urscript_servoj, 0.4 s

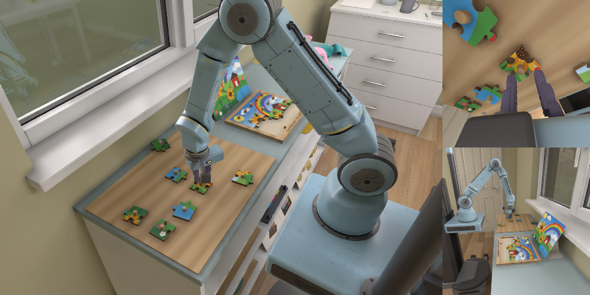R joints -15 38 -5 125 5 21 24, 465 74 850, 0 0 -100, -49 -87 0, 26. Torso joints 530. Base. Camera 72 604 1504, 40 -67 -63, -86 -51 0
servoj([-0.2565, 0.6582, -0.0951, 2.1785, 0.0916, 0.3629, 0.4256])
rq_move(164)
set_torso([0.530])
set_base([0.000, 0.000, 0.0000])

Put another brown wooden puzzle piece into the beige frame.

servoj([-0.2474, 0.6993, -0.0828, 2.1747, 0.1101, 0.3180, 0.4311])
